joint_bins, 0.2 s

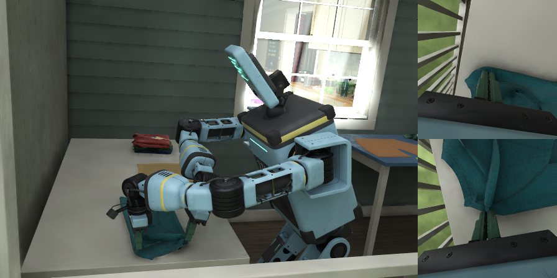R joints 117 -6 -109 92 75 -74 99, 432 105 836, 25 0 -97, 6 -100 1, 4. L joints 106 19 -89 64 84 -85 -131, 605 138 834, -5 1 -100, 7 -100 -1, 2. Torso joints 411. Base. Camera 716 1293 1514, -26 -93 -26, -97 25 8

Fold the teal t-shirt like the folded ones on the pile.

128 128 129 128 128 127 128 13 128 128 128 128 128 128 128 0 128 128 128 128
